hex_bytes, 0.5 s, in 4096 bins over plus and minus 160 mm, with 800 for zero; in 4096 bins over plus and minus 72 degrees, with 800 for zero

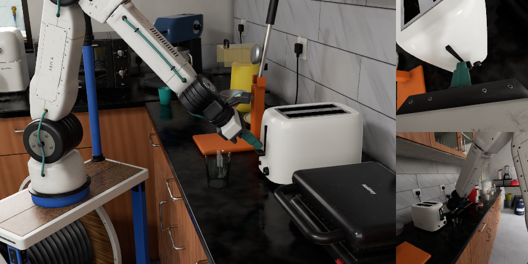R 153 453 1210, 71 68 15, 4 18 -98, 0. Camera 560, -1 32 95, 100 2 0

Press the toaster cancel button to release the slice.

7A16A474C7FE7FB7FEA68
